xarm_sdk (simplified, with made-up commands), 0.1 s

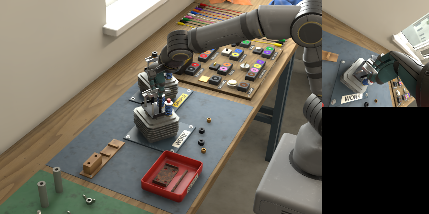R 522 40 175, -2 -4 -100, 81 -59 0, 15, tips 13 24 104, 18 52 105, 3 52 105. Base. Camera 9 1082 887, 36 -75 -55, -90 -44 2
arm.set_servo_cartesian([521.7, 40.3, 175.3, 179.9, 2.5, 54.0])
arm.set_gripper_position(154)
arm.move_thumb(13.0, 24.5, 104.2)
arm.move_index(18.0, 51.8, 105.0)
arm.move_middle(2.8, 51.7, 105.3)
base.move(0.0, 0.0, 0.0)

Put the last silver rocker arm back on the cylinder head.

arm.set_servo_cartesian([521.4, 28.8, 173.1, 179.8, 3.0, 54.6])
arm.set_gripper_position(2)
arm.move_thumb(14.6, 39.6, 99.4)
arm.move_index(17.4, 42.5, 102.0)
arm.move_middle(3.2, 45.9, 103.1)
base.move(0.0, -0.1, 0.0)
